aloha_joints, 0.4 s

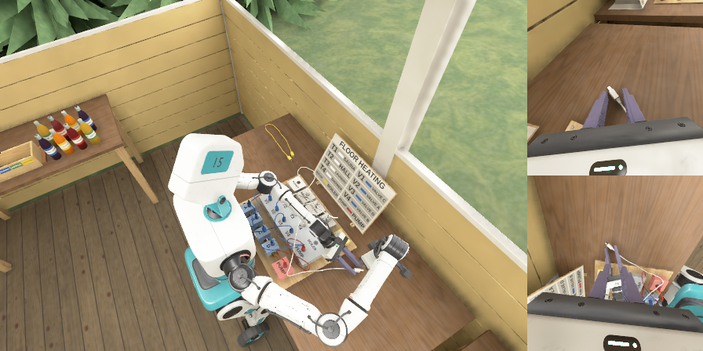R joints 101 62 -83 83 -74 101 114, 486 -356 242, 1 24 -97, -100 0 -1, 27. L joints 70 -16 -100 56 58 -28 -157, 508 -313 25, 34 -69 -64, -90 -44 0, 35. Torso joints 347. Base. Camera 28 -599 1383, 22 56 -80, 88 -46 -8
[1.225, -0.273, -1.739, 0.969, 1.018, -0.483, -2.742, 0.27, 1.756, 1.079, -1.445, 1.440, -1.288, 1.764, 1.997, 0.21, 0.347, 0.000, 0.000, 0.000]

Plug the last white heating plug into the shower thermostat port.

[1.210, -0.284, -1.747, 0.932, 1.033, -0.460, -2.769, 0.27, 1.755, 1.079, -1.445, 1.440, -1.287, 1.764, 1.997, 0.21, 0.347, 0.000, 0.000, 0.000]
